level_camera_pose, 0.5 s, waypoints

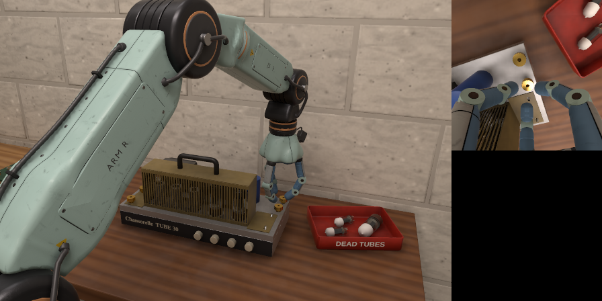R 124 424 810, 0 100 1, 36 1 -93, 26, tips 0 -21 147, 18 10 147, -18 11 146. Base. Camera 1408, 0 37 93, 100 0 0
R531606453500600501536501407026t500500500i500500500m500500500 B500500500

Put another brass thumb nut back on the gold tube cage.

R531614452500600501537500407026
